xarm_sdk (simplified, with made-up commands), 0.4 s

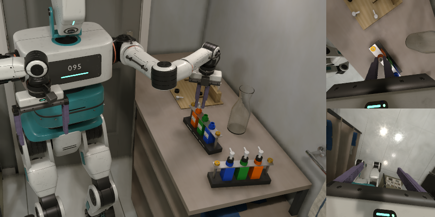R 333 -168 257, 0 0 -100, 0 -100 0, 128. L 240 518 132, 0 0 -100, 57 82 0, 18. Base. Camera 1310 -381 1088, -67 45 -58, 49 87 10
right.set_servo_cartesian([332.5, -168.1, 257.2, -180.0, 0.0, 0.0])
right.set_gripper_position(850)
left.set_servo_cartesian([240.4, 518.2, 132.3, -179.9, 0.3, 145.2])
left.set_gripper_position(119)
base.move(0.0, 0.0, 0.0)

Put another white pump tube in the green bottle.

left.set_servo_cartesian([217.9, 546.6, 167.1, -179.8, 2.6, 144.5])
left.set_gripper_position(152)
